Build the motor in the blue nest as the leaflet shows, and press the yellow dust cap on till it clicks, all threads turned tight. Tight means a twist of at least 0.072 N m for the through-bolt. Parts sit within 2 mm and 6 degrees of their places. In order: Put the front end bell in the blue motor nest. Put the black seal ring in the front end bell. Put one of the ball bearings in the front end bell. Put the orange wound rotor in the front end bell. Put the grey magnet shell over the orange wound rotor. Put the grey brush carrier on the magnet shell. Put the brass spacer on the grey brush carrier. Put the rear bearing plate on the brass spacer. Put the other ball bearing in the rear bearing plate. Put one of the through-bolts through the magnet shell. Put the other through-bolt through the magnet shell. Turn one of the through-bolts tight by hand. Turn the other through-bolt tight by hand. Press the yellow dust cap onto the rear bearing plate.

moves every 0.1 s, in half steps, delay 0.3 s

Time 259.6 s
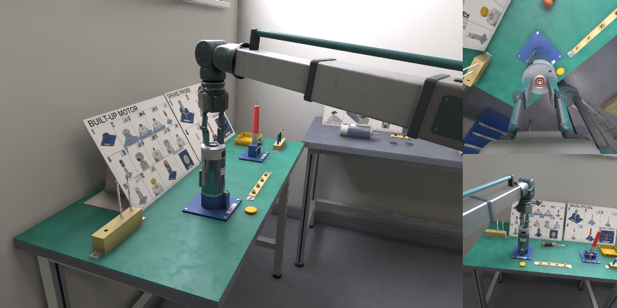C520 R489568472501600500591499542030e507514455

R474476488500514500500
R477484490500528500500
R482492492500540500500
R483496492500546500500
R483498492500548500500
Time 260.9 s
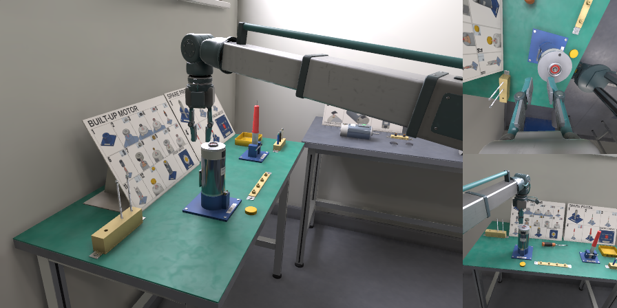C520 R480565468501600500599499485026e499511451

R476504488500550500500
R474504488500550500500
R474504488500548500500
R474504488499548498500
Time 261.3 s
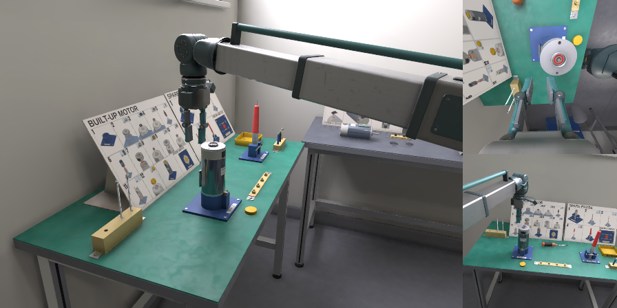C520 R477565466501600500592499462026e496511450

R474504488499548498500
R474502488500550500500
R474504488500548500500
R474504488500548500500
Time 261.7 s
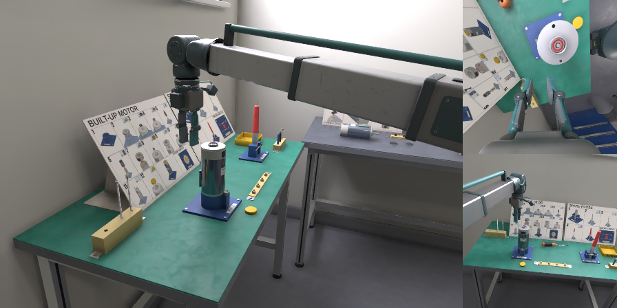C520 R473566464501600500578499437026e492512449

R474504486500548500500
R474504486500550500500
R474504488500550500500
R476504488499548498500
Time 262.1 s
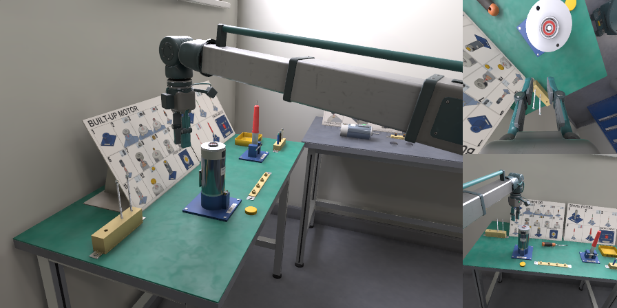C520 R468566462501600499555499416026e487512447

R476504488499548498500
R476504488501548498500
R474504488502548499500
R474504488502548499500
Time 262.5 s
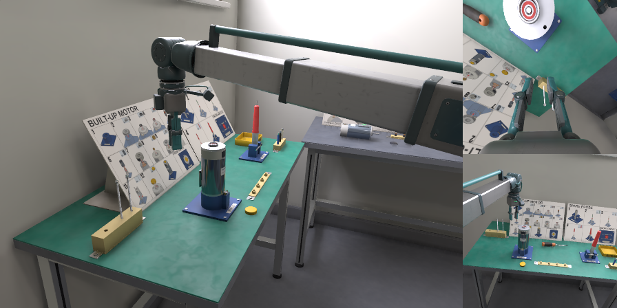C520 R464567460501600499532499405026e484513446

R474504488500548500500
R474504488500550500500
R474504488500550500500
R474504488500550500500
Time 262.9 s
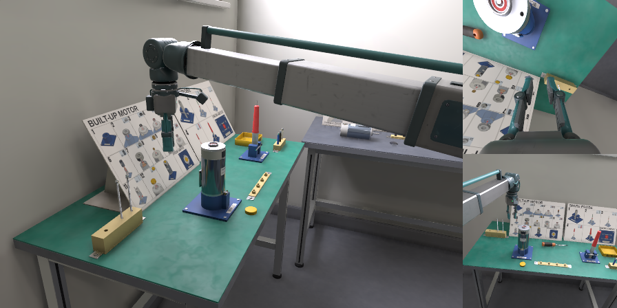C520 R460568458502600499505499400026e480513444

R474504486500548500500
R474504486501548498500
R474504486501548498500
R476504488501548498500
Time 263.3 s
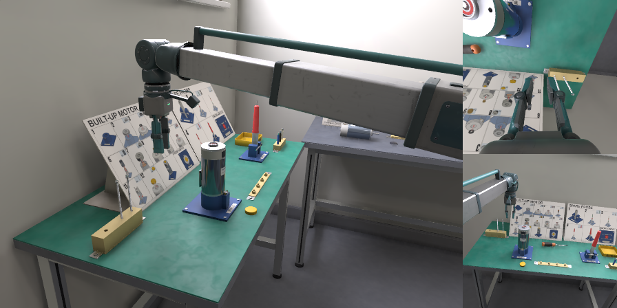C520 R455568456502600499474499404026e475514442

R476504488500548500500
R477504490500548500500
R474504488500548500500
R474504488502550499500
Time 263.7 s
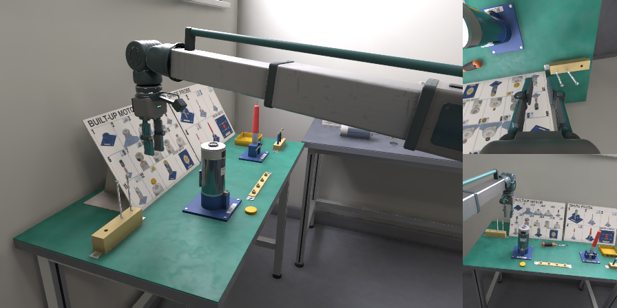C520 R451569453503600499448500414026e470514440

R474504488502550499500
R476504488502548499500
R477504490500548500500
R479504489500548500500
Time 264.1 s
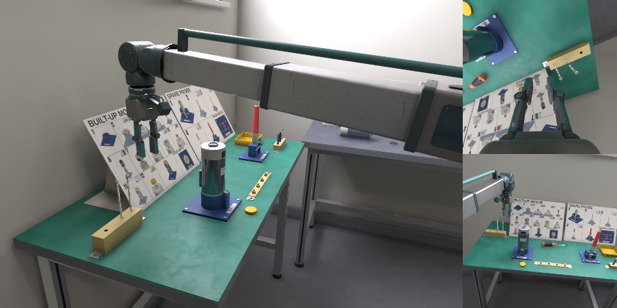C520 R447570451502600499426501432026e467515439

R479504491500548500500
R481506490501548498500
R481506490501550498500
R483506492501550498500
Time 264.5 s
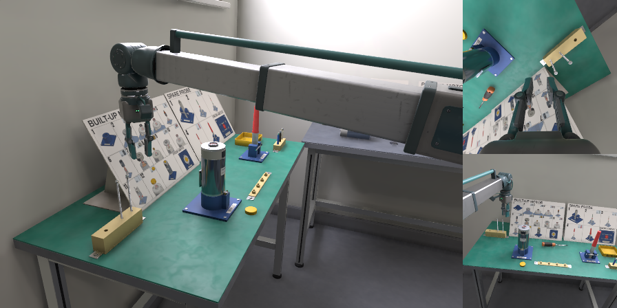C520 R444570450502600499412501452026e464515438

R483506492502548499500
R481510490500544500500
R479514489500540500500
R476526488500528500500
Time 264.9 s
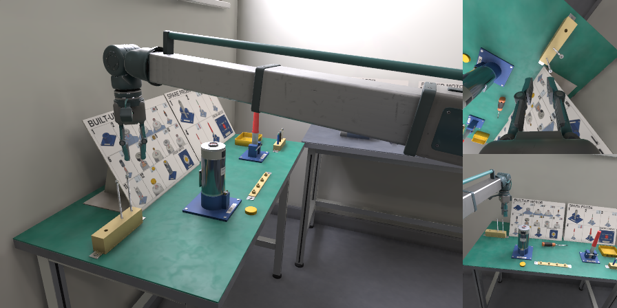C520 R441571448503600499402503478026e461516437

R479536489
R483530492
hold
R498506499
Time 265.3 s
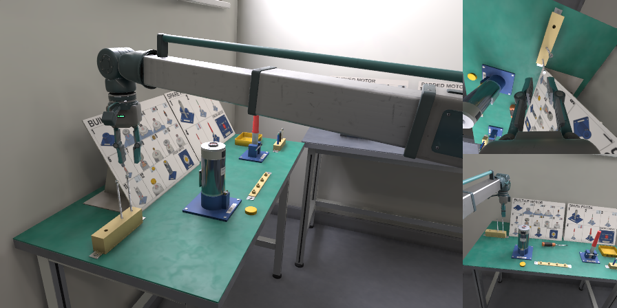C520 R437573447503600498400503502026e457518435

hold
hold
R500508500
R500518500
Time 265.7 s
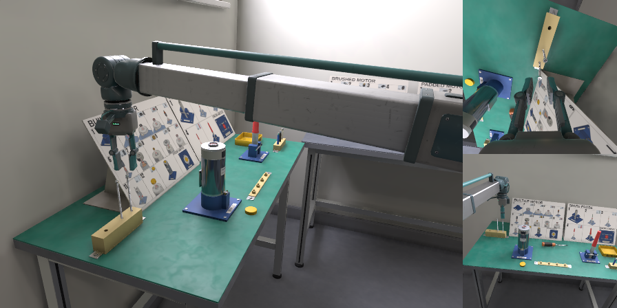C520 R435577445503600498400503504026e456522434

R500524500
R500526500
R500522500
R500518500
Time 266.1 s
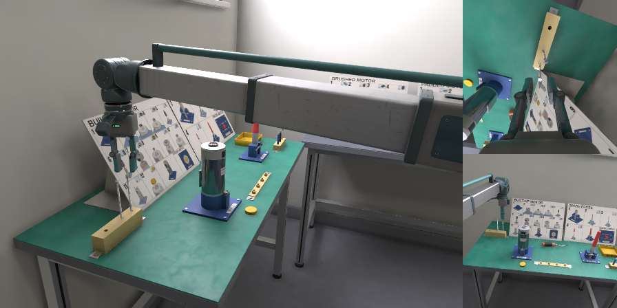C520 R435580445503600498400503504026e456524434

R500512500
hold
hold
R500500500500500500474
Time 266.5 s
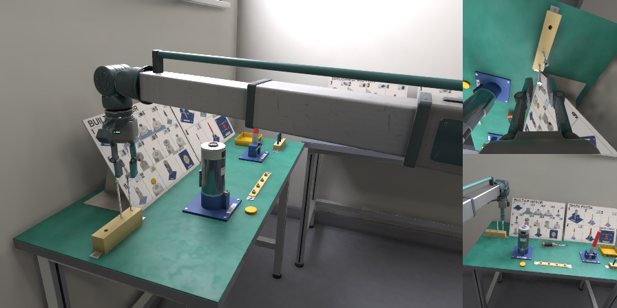C520 R435582445503600498400503504026e456526434

hold
hold
hold
hold
hold
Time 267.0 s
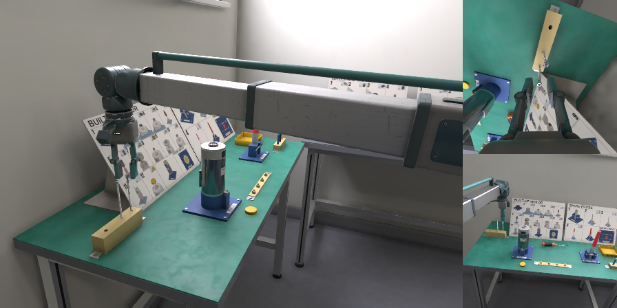C520 R435583445503600498400503504022e456527434

hold
hold
R500480500
R500458500
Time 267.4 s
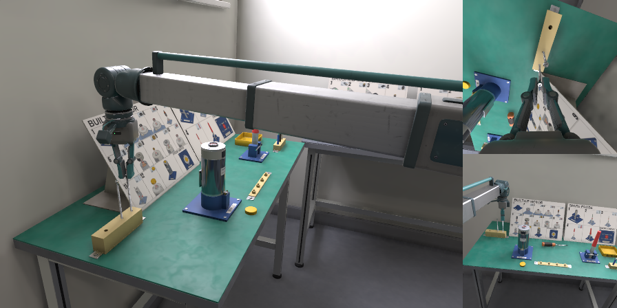C520 R435583445503600498400503504008e456527434

R498434501
R498420501
R498404501
R500394500
R501386502
